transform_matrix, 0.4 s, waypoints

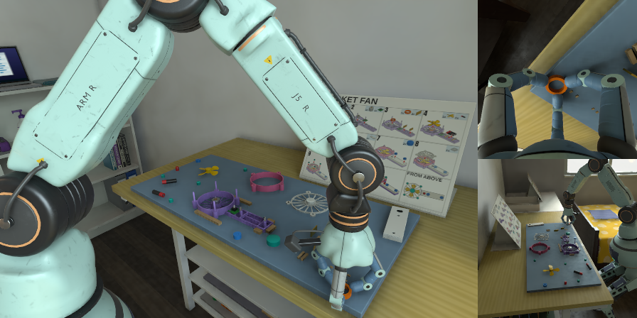R 292 -347 14, 0 0 -100, 97 24 0, 28, tips 0 -24 132, 18 11 131, -18 11 131. Base. Camera -111 -498 441, 67 64 -37, 67 -74 -6
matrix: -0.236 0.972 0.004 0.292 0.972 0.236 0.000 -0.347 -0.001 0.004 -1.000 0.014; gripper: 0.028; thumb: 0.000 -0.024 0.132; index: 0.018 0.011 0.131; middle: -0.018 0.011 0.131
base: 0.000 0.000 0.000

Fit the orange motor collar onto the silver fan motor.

matrix: -0.232 0.973 0.004 0.293 0.973 0.232 0.001 -0.341 0.000 0.004 -1.000 0.030; gripper: 0.013; thumb: 0.000 -0.021 0.131; index: 0.015 0.009 0.129; middle: -0.014 0.009 0.129
